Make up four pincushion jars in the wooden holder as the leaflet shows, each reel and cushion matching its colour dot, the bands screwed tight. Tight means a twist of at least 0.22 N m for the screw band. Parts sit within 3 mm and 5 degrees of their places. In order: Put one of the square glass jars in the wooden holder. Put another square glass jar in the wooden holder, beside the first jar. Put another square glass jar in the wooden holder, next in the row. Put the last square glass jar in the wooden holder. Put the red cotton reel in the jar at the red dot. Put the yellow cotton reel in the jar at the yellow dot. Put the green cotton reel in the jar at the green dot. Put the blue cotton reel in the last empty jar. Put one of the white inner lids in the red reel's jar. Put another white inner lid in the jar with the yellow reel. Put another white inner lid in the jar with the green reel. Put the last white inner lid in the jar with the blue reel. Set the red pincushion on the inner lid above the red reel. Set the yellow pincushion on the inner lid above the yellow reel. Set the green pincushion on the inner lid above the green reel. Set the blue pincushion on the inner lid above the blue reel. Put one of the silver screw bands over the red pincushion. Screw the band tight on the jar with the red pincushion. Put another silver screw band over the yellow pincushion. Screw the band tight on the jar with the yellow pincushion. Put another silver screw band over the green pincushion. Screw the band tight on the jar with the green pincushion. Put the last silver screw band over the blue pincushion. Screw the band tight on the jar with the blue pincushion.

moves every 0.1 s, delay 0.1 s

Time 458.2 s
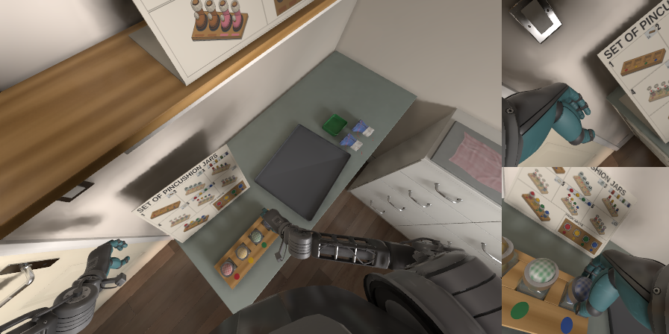C568 R524696259500600499449500586050t514514624i523579625m506578625r490541558e625626225 L392664233500600500558500418029t515475624i524431625m506431626r490460566e378536180 E481569

R500500499501543500500t503514498r500501498
R500500499500532499500t502511499i500495499m500495499r500501499
R500500500500517499500t501503500i500498500m500498500
Rt499499500i500501500m500501500r500499501
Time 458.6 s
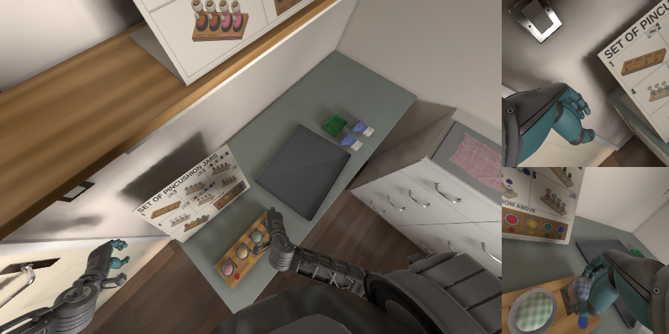C569 R524696259500600500511500599050t515514624i524579625m506578625r490542556e608634206 L392664233500600500558500418029t515475624i524431625m506431626r490460566e378537180 E481569

R499500500500501500500t500497500i500503500m500503500
Rt500495500i500505500m500505500
Rt501493500i500507500m500508500r500499504
Rt501496500i500505500m500505500r500499506
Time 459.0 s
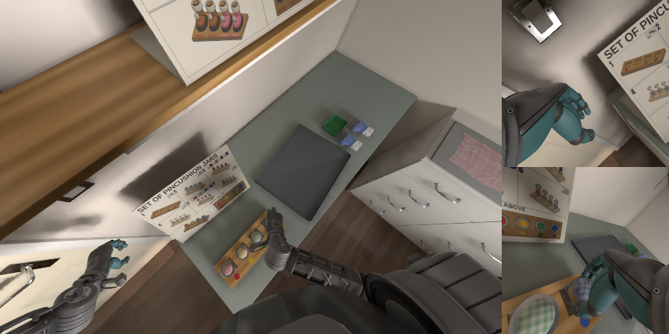C568 R524696259500600500516500599056t514511624i524582625m506582626r490541557e606635204 L392664233500600500558500418029t515475624i524431625m506431626r490460566e378537180 E481569

Ri500502500r500499506
Rr500500505
hold
hold
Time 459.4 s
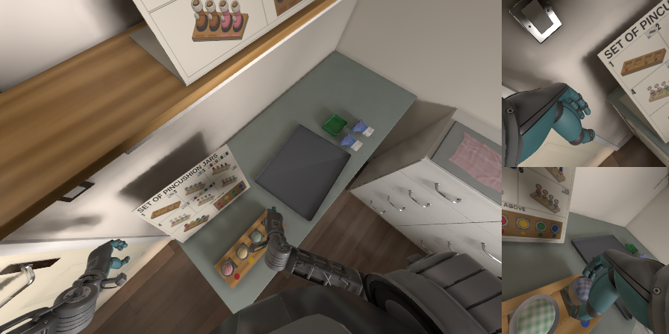C569 R524696259500600500516500599065t515507624i524587625m506587626r490540564e606635204 L392664233500600500558500418029t515475624i524431625m506431626r490460566e378537180 E481569

Rt500506500i500495500m500495500r500500501
R500500501
Rt500505500i500495500m500495500
Rt500505500i500495500m501495500
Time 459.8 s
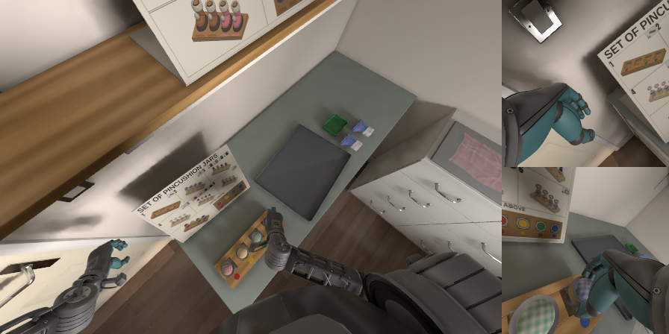C569 R524696259500600500516500599056t515511624i524582625m506582626r490540566e606635204 L392664233500600500558500418029t515475624i524431625m506431626r490460566e378537180 E481569

Rt500499500i500495500m501495500
Ri500495500m500499500
R500500500500503500500t500507500i500498500m500497499
R500500500500507500500t501522497i499493499m500492498r500500497e493503498
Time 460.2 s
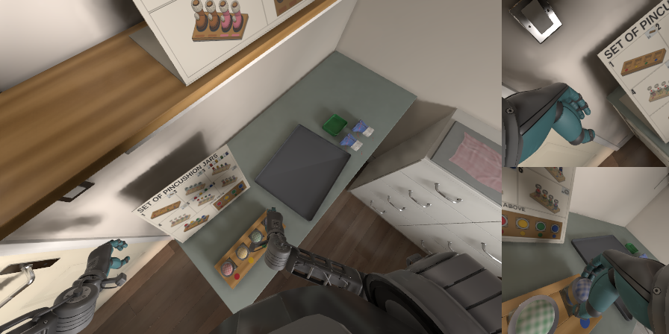C568 R524696259500600500516500599053t515510624i524578626m506579626r490540566e606635204 L392664233500600500558500418029t515475624i524431625m506431626r490460566e378537180 E481569

R500500500500509500500t503534493i498488498m500486496
R500500500500509500500t504534492i498485497m499484495r500500497
R500500500500508500500t504534492i498483497m499482495r500500497
R500500501500508500500
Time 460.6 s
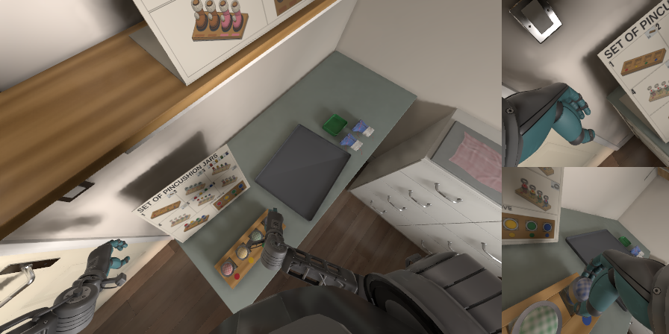C569 R524696259500600500529500596049t514514624i524578625m506578625r490540563e603636203 L392664233500600500558500418029t515475624i524431625m506431626r490460566e378537180 E481569

R500500501501509500500t505534491r500500497
R500500500501509500500r500501497
R500500500500508500500
R500500501500508500500r500501498
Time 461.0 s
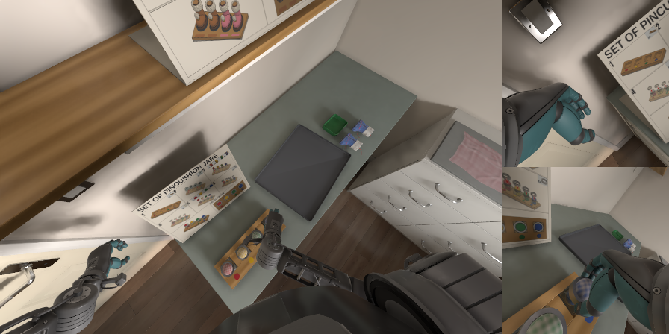C569 R524696259500600500540500592049t513514624i524577625m506578625r490541559e598637200 L392664233500600500558500418029t515475624i524431625m506431626r490460566e378537180 E481569

R500500501500509500500
R500500500500509500500t508535491r500501498
R501500500500507499500
R501500500500505499500
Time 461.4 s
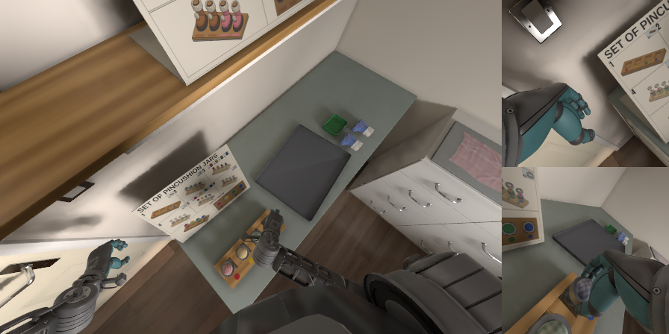C569 R524696259500600500551500586048t511514624i524577625m506578625r490542557e594638198 L392664233500600500558500418029t515475624i524431625m506431626r490460566e378537180 E481569

R501500500500504500500
R501500500500504500500t510535491r500501500
R501500500500504500500
R500500500500504500500
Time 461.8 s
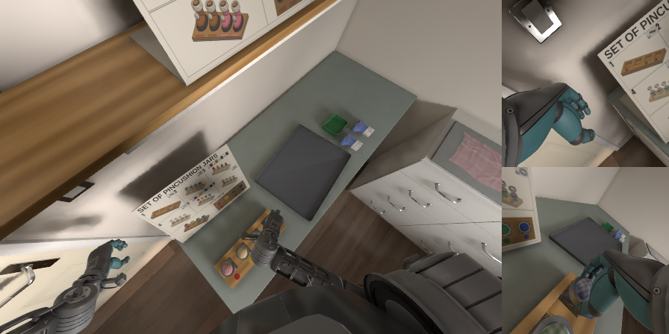C568 R524696259500600500554500584048t511514624i525577625m507578625r490543556e592638197 L392664233500600500558500418029t515475624i524431625m506431626r490460566e378537180 E481569

R501500500500504500500t512535491
R500500500500500500500
hold
hold
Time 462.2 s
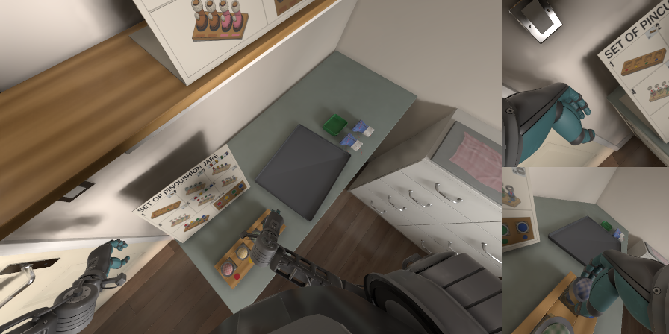C569 R524696259500600500555500584049t512514624i525577625m506578625r490543556e591638196 L392664233500600500558500418029t515475624i524431625m506431626r490460566e378537180 E481569

R500500500
hold
Rt510529494i497487497m499486496
Rt504511499i499495499m500494499
Rt500499500i500501500m500501500
Rt500497500i500503500m500503500
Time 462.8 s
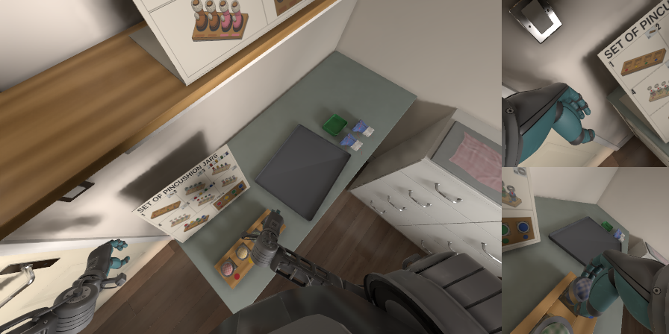C569 R524696259500600500555500584050t513513624i524578625m506579625r490543556e592638197 L392664233500600500558500418029t515475624i524431625m506431626r490460566e378537180 E481569

Rt500496500i500505500m500505500
Rt502491500i500510500m500510500r500498504
Rt502494500i500507500m500506500r500497506
Rt502498500i499503500m500502500r500498507
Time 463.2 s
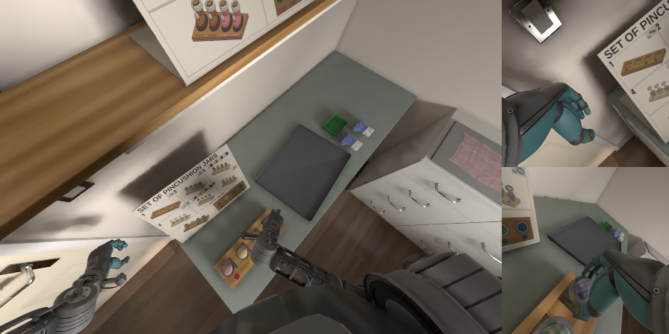C569 R524696259500600500556500583066t514506624i525586626m506587626r490542558e591638196 L392664233500600500558500418029t515475624i524431625m506431626r490460566e378537180 E481569

Rr500499505
R500498500t500496500i499505500m500505500r500500504
R500490500500499500500t500496500i500505500m500505500
R500479501500497500500
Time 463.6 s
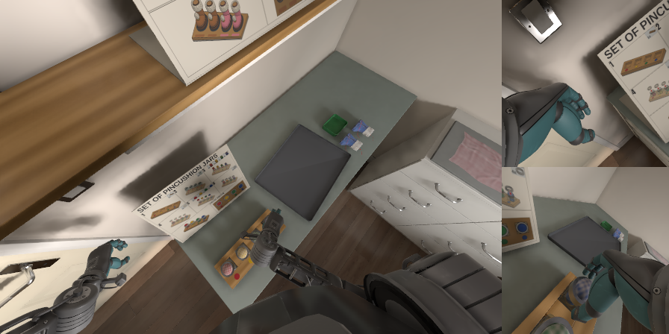C569 R524695259500600500555500583072t515503624i523590626m506590626r490540565e591638196 L392664233500600500558500418029t515475624i524431625m506431626r490460566e378537180 E481569

R504468505500493500500
R508461511500487500500
R516467522500484499500e529497518
R523478533500484499500e535495526
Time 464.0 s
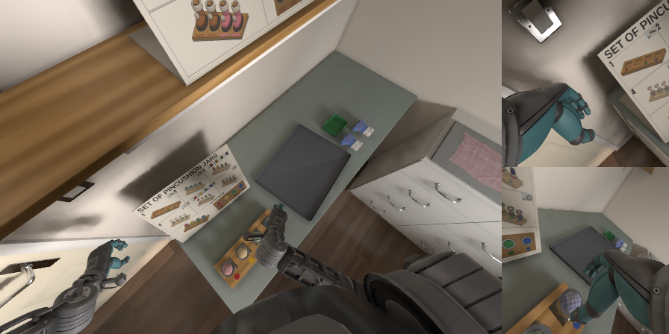C569 R527681263500600500543500590075t515502624i524592625m506592626r490540566e596637197 L392664233500600500558500418029t515475624i524431625m506431626r490460566e378537180 E481569

R527489539500483500500e538491529
R529496540500483500500e540487529
R530499541500484500500e540483530
R529500542500484500500e540478532
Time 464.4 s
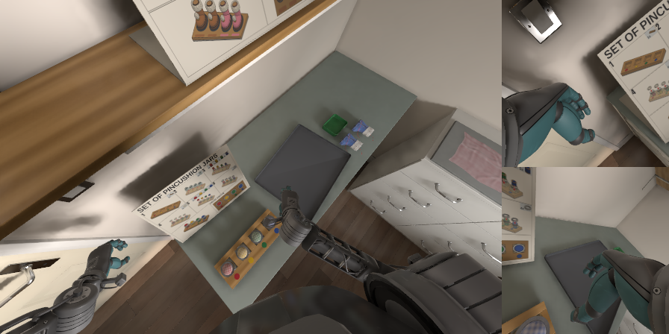C569 R539677279500600500519500598075t515502624i524592625m506592626r490540566e612633209 L392664233500600500558500418029t515475624i524431625m506431626r490460566e378537180 E481569

R529500542500483500500e539474532
R529501541500483500500e537471532
R527502538501485500500e532470529
R524503534501487501500
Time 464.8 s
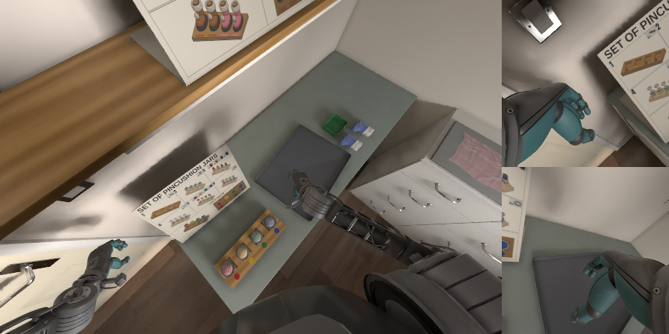C569 R551677297501600500493500600075t515502624i524592625m506592626r490540566e629622223 L392664233500600500558500418029t515475624i524431625m506431626r490460566e378537180 E481569

R518505525500490501500
R511506516500494500500
R505504507500497500500
R502502502
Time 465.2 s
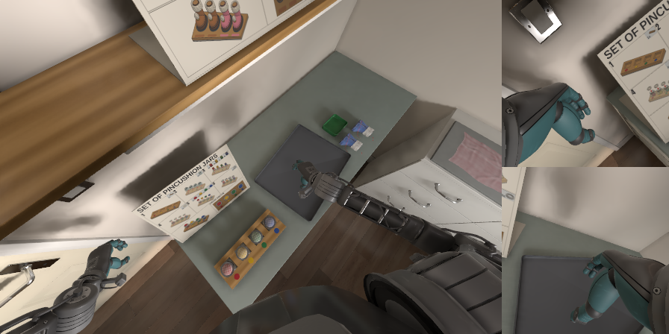C568 R558680307500600500480500598075t515502624i524592625m506592626r490540566e637613232 L392664233500600500558500418029t515475624i524431625m506431626r490460566e378537180 E481569

hold
hold
hold
hold
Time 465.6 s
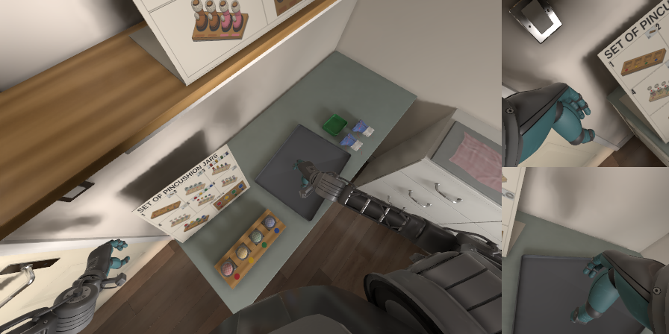C569 R558680307500600500480500598075t515502624i524592625m506592626r490540566e637612232 L392664233500600500558500418029t515475624i524431625m506431626r490460566e378537180 E481569

hold
hold
hold
hold
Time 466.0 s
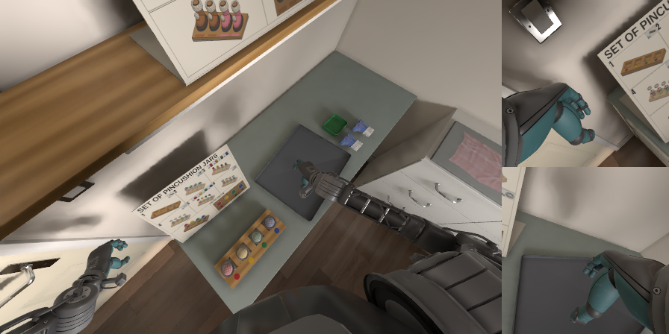C569 R558680307500600500480500598075t515502624i524592625m506592626r490540566e637613232 L392664233500600500558500418029t515475624i524431625m506431626r490460566e378537180 E481569

done
